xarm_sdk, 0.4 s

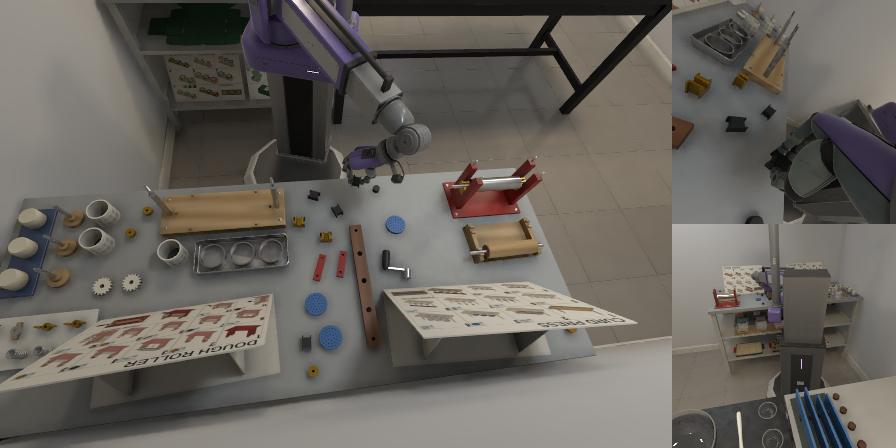R 455 305 921, -1 1 -100, -6 -100 -1, 19, tips 16 33 121, 21 66 123, 4 66 123, -12 83 119, -28 84 106. Base. Camera 992 273 1705, -44 -1 -90, -16 98 7
arm.set_servo_cartesian([455.1, 305.0, 921.4, -179.5, 0.6, -3.5])
arm.set_gripper_position(169)
arm.move_thumb(15.6, 32.8, 121.1)
arm.move_index(21.2, 66.4, 123.2)
arm.move_middle(4.0, 66.2, 123.1)
arm.move_ring(-12.3, 83.2, 119.4)
arm.move_little(-28.1, 84.0, 105.9)
base.move(0.0, 0.0, 0.0)

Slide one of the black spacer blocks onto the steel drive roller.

arm.set_servo_cartesian([450.2, 362.0, 991.5, -169.7, 8.8, 17.1])
arm.set_gripper_position(30)
arm.move_thumb(16.5, 43.9, 117.4)
arm.move_index(20.9, 59.1, 121.8)
arm.move_middle(4.1, 61.8, 121.8)
arm.move_ring(-12.2, 83.4, 119.4)
arm.move_little(-27.8, 83.8, 105.8)
base.move(-0.2, 0.1, 0.0)
